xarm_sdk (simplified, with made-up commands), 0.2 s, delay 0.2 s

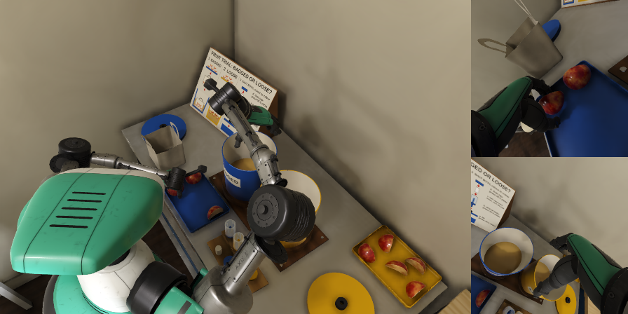R 542 -41 1175, -1 -1 -100, 93 -36 0, 96, tips 15 -12 123, 21 106 124, 4 106 125, -13 107 122, -28 104 102. L 441 237 801, -1 0 -100, -46 -89 1, 50, tips 15 -14 124, 24 -79 125, 6 -78 125, -10 -40 66, -22 -39 60. Base. Camera -71 -400 1898, 54 37 -76, 57 -82 0
right.set_servo_cartesian([541.6, -40.7, 1175.1, -179.9, 0.9, 69.1])
right.set_gripper_position(850)
right.move_thumb(15.0, -12.1, 123.1)
right.move_index(21.1, 105.7, 124.2)
right.move_middle(4.0, 106.4, 125.3)
right.move_ring(-12.5, 106.8, 121.6)
right.move_little(-28.1, 104.4, 102.2)
left.set_servo_cartesian([441.1, 236.8, 800.6, 179.5, 0.5, -27.3])
left.set_gripper_position(439)
left.move_thumb(14.8, -14.2, 124.3)
left.move_index(23.6, -79.3, 125.5)
left.move_middle(6.5, -78.5, 125.2)
left.move_ring(-10.0, -39.9, 65.7)
left.move_little(-21.6, -39.4, 59.7)
base.move(0.0, 0.0, 0.0)

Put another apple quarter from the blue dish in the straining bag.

right.set_servo_cartesian([541.5, -40.7, 1175.2, -179.9, 0.9, 69.1])
right.move_thumb(14.9, -12.0, 123.1)
right.move_index(21.1, 105.6, 124.2)
right.move_middle(3.9, 106.3, 125.3)
right.move_ring(-12.6, 106.7, 121.6)
right.move_little(-28.2, 104.3, 102.2)
left.set_servo_cartesian([441.0, 236.8, 800.6, 179.4, 0.5, -27.3])
left.set_gripper_position(257)
left.move_thumb(14.8, -26.6, 124.3)
left.move_index(23.6, -66.8, 125.5)
left.move_middle(6.5, -66.4, 125.2)
left.move_ring(-10.0, -40.3, 65.5)
left.move_little(-21.4, -39.2, 59.5)
base.move(0.1, -0.1, 0.0)
